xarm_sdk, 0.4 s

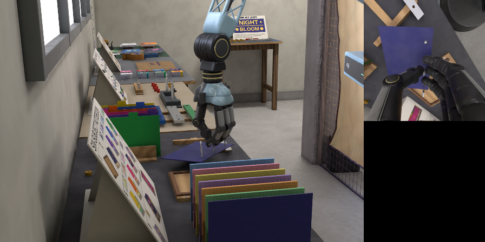R 621 192 99, 0 0 -100, -88 48 0, 1, tips 0 -12 175, 30 4 175, 0 12 178, -30 4 176. Camera 561 1594 526, 11 -96 -26, -99 -10 -2
arm.set_servo_cartesian([620.8, 192.0, 98.5, 179.8, 0.1, -118.6])
arm.set_gripper_position(3)
arm.move_thumb(0.0, -12.2, 174.7)
arm.move_index(30.3, 3.8, 175.5)
arm.move_middle(0.0, 11.7, 178.3)
arm.move_ring(-30.3, 3.8, 175.5)

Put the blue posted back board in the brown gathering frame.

arm.set_servo_cartesian([611.5, 298.3, 99.0, 179.8, 0.5, -143.3])
arm.set_gripper_position(0)
arm.move_thumb(0.0, -5.2, 170.7)
arm.move_index(30.3, 4.1, 175.3)
arm.move_middle(0.0, 2.4, 175.1)
arm.move_ring(-30.3, 4.1, 175.3)
